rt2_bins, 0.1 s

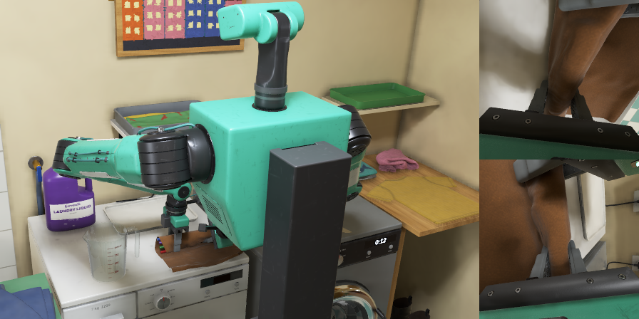R 494 -70 31, 81 13 -57, 57 -1 82, 27. L 500 40 17, 2 3 -100, -100 2 -1, 34. Base. Camera -1005 691 991, 80 -47 -38, -49 -87 5

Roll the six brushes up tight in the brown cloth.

0 128 128 128 128 128 128 195 128 128 128 128 128 128 183 128 128 128
